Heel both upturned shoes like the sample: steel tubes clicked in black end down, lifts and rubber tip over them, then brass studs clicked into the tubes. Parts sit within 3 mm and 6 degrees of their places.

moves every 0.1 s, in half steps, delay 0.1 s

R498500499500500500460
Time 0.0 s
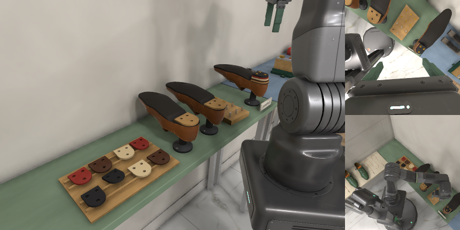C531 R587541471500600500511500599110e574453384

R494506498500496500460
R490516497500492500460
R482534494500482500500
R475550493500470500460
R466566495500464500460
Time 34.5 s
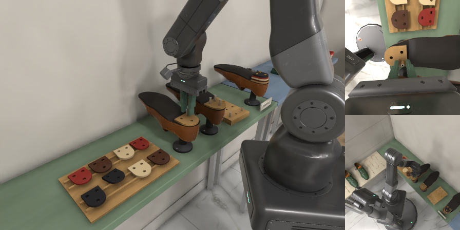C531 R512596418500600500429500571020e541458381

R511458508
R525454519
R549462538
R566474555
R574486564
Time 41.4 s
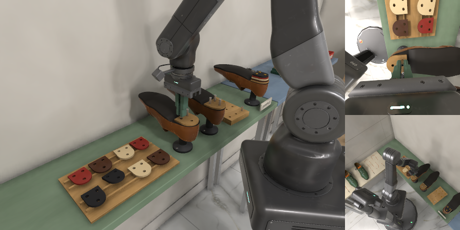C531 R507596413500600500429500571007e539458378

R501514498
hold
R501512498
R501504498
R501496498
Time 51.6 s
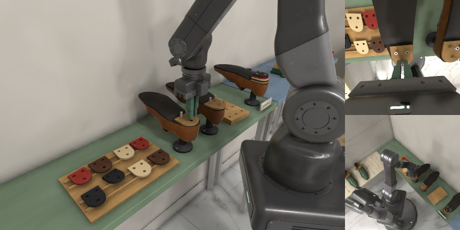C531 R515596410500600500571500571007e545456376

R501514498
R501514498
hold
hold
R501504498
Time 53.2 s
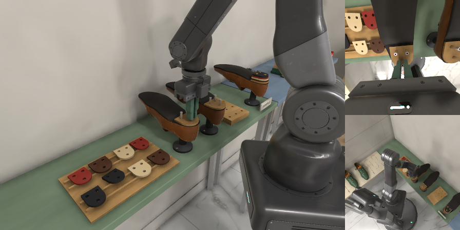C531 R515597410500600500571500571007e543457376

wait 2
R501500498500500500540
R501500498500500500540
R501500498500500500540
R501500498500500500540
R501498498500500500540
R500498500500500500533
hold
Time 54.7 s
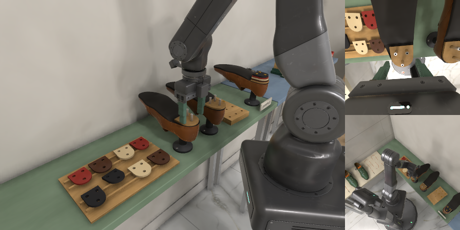C531 R515597410500600500571500571072e543457376

R489458492500516500500
R477456485500532500500
R457468477500546500500
R441488468500556500500
R434512465500560500500
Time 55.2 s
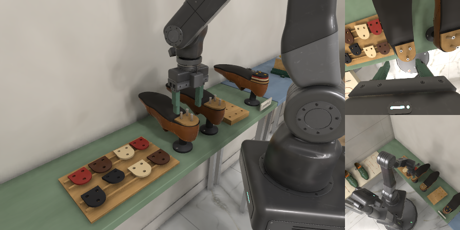C531 R510587407500600500585500553072e550454371

R437532464499562502500
R445552470499562502500
R455564476499562502500
R466572482500562500500
R478574486502562501500
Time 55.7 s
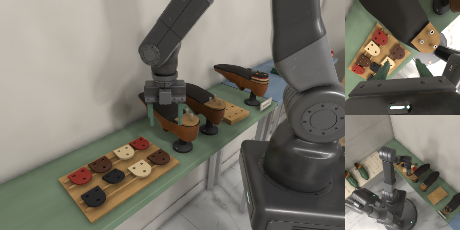C531 R494597399500600500600500498072e533460371

R487570490500560503500
R494562495500560503500
R497554498500560500500
R500546497500556500500
R501536498500538503500
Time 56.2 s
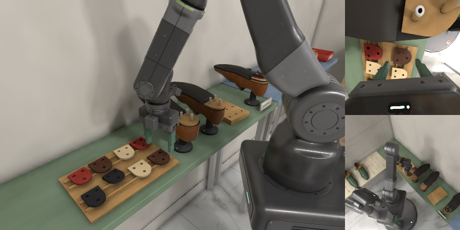C531 R490616396500600501583500444072e514471374

R503524500500520503500
R503512500500508500500
hold
hold
hold
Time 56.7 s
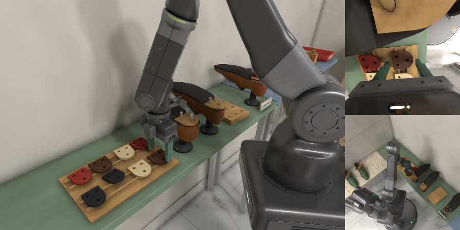C531 R490622396500600501570501429072e508475375

hold
hold
R503498500
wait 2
R502500501
R502510501
R503522500
R503522500
R503516500
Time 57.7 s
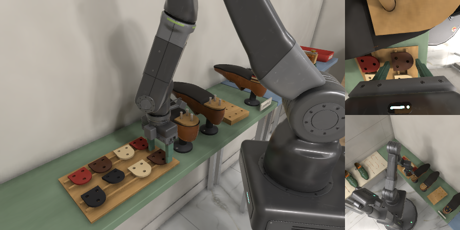C531 R490624397500600501571501429072e506477376

R503508500
hold
hold
R501498498500500500460
R501498498498500499460
R501498498500500500460
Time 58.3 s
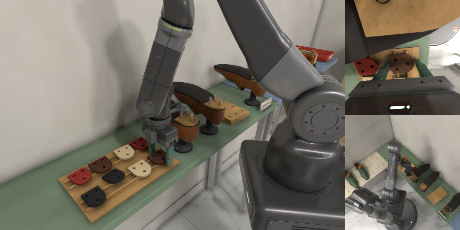C531 R490627397500600500571500429072e504479376

hold
R503500500499500502460
R503500500500500500490
R503498500500500500490
R501488498500500500490
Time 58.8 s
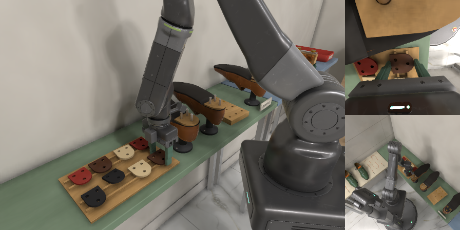C531 R490627397500600500571500429063e504479376

R502474501
R503456500
R504442501
R509426504
R517416511
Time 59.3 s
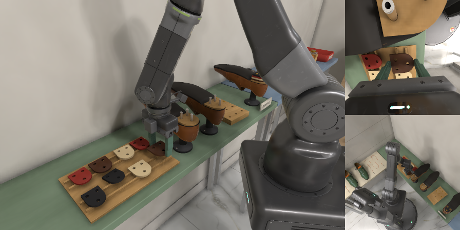C531 R491616397500600500571500429063e512472375

R527410518
R535412524
R546420532
R555430540
R560446541
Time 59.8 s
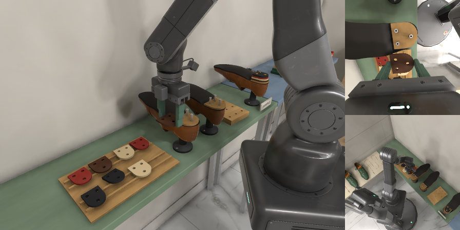C531 R500593404500600500571500429063e537458372

R560466541
R549494535
R536516525
R519524515
R506522505
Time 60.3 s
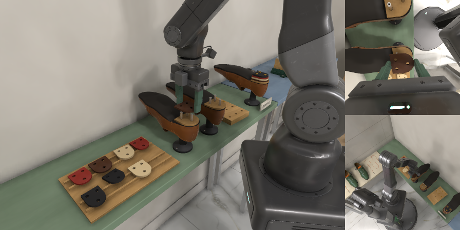C531 R512590413500600500571500429063e549455374

R501512498
R500502497502500501500
hold
hold
hold
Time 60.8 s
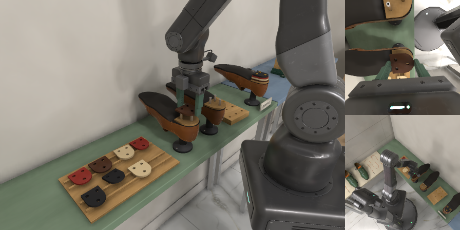C531 R513592413500600501571501429063e546456375

hold
R500500500
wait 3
R500502497
R500506497498500499500
R500508497497500498500
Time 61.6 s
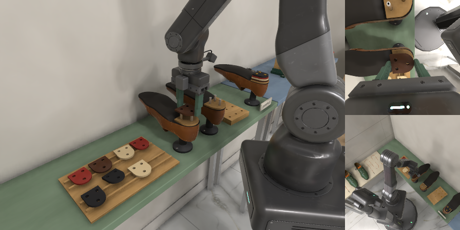C531 R512592413500600501571501429063e546456376

R498504496
R500500497
R500502503
R503502502
R506502499
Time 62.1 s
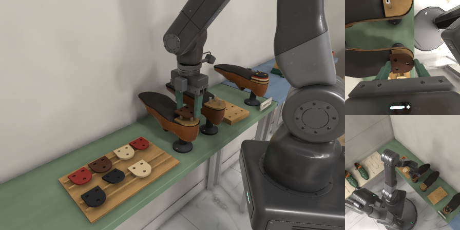C531 R512593413501600499571499429063e544456377

R505502496
R499502494
R497504498
R499506502
R502508501
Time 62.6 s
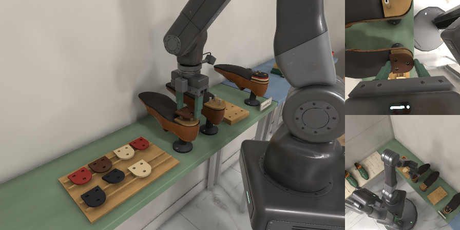C531 R512594413501600499571499429063e544457377

R503508500
R501508498
R501510498
R500510500
R500508500
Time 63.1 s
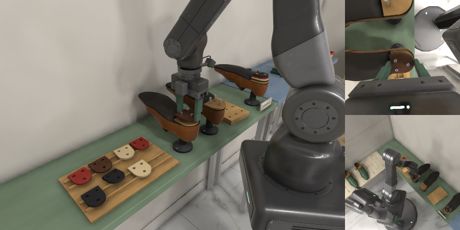C531 R513597413501600499571499429063e541458378

R501506498
hold
hold
R501500498500500500510
R501500498500502500504
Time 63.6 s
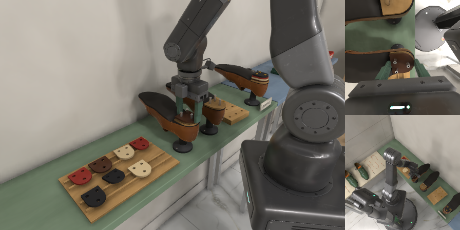C531 R512598413501600499571499429063e540458379

hold
R500500500500500500500
R500500500
hold
hold
